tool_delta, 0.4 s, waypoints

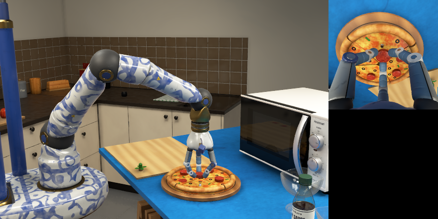R 108 510 1263, -2 100 1, -86 -2 52, 26, tips 0 -21 147, 17 11 146, -19 10 146. Base. Camera 579, 0 22 97, 100 2 0

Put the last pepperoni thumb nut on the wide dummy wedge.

R502497509501501498485t500511495i487493494m513493493 B500500500
